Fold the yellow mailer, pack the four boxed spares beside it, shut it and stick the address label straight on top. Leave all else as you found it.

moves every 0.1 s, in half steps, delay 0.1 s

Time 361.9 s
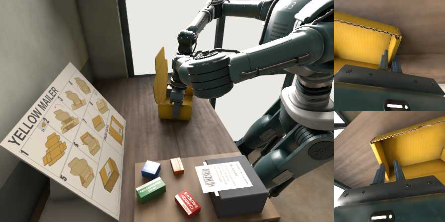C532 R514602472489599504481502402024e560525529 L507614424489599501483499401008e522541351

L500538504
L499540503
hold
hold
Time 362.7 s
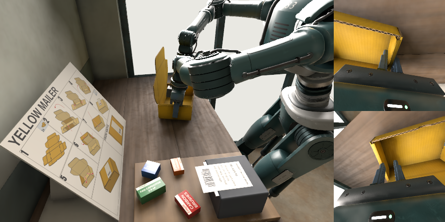C532 R514602472489599504482501402024e560526529 L507615424489599502483500401015e522542352

R503524503 L497432499
L497418499e496452489
L499426503
L502456516
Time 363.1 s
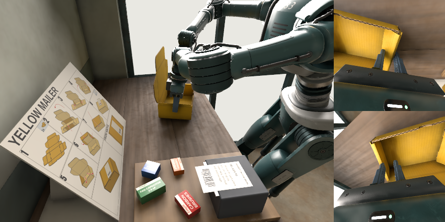C532 R514602472489599503482501402024e560526529 L507605425490599502483500401025e521536350

L506490530
L504516526
L500528511
L498532501
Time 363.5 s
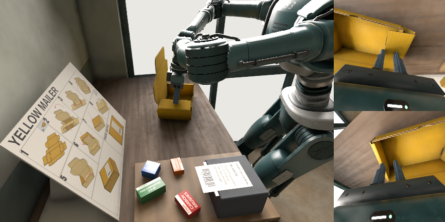C532 R514602472489599503482501402024e560525529 L508600428490599502484500401024e520534354

L498530501
L497530499
L497530499
hold
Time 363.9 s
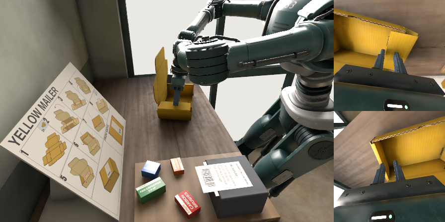C532 R514602472489599503482501402024e560526529 L508602429489599501484499401025e520535355

hold
L497498499502500499527
L497468499
L497442499504500500500
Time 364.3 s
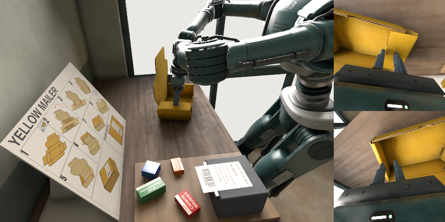C532 R514602472489599503482501402024e560526529 L508602428490599500483499401026e520535355

L497436493508502499500
L492462475520502496500
L488494455532500494500
L487516441542500492500
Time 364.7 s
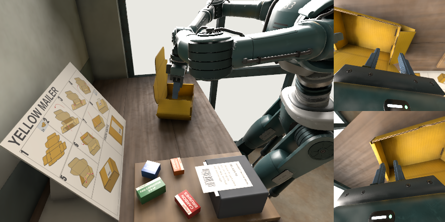C532 R514602472489599503482501402024e560526529 L507591426491599508483506402052e521530348

L487522436546500492500
L487524434546500492500
L486522439542500492500
L488514460528500495500
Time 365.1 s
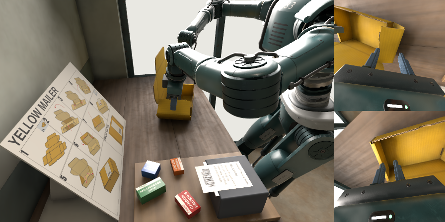C532 R514602472489599503482501402024e560525529 L505595413496592539484538409052e535536323

L493506483514500497500
L497502499504500499500
hold
hold
